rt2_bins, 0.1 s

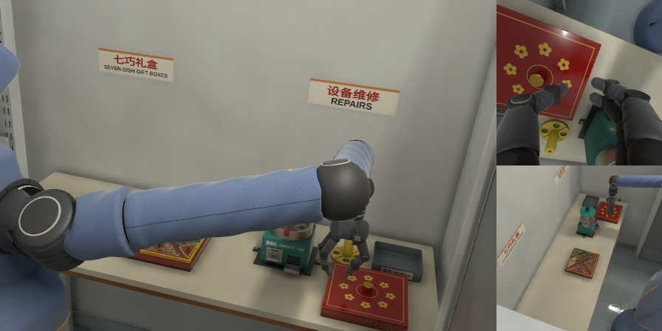R 718 -688 116, -2 6 -100, -41 91 6, 40, tips 0 -32 177, 15 31 178, -15 31 178. Base. Camera -620 -935 1012, 84 36 -41, 42 -90 8

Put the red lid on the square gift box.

0 137 111 128 128 128 128 188 128 128 128 128 128 128 128 128 128 128 128 128
